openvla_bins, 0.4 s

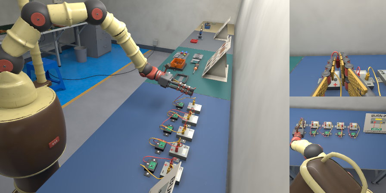R 251 -35 1086, 89 42 -18, -37 43 -82, 11. Base. Camera 639, 5 -86 -50

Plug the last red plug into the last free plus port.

145 163 143 121 138 111 0 128 128 128
